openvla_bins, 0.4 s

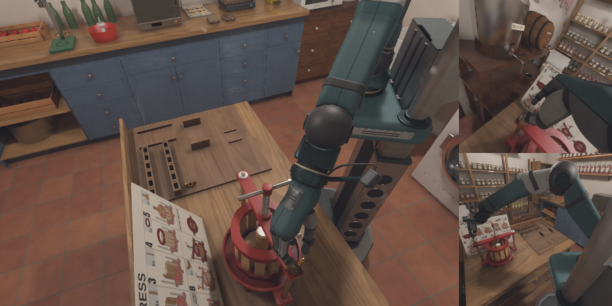R 126 186 474, 22 85 47, -82 42 -38, 10, tips 18 30 123, 16 65 124, 7 44 72. Base. Camera 774, -5 -70 -71

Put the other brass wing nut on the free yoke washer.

128 127 126 128 128 128 62 126 113 131 126 143 131 128 128 130 128 128 128
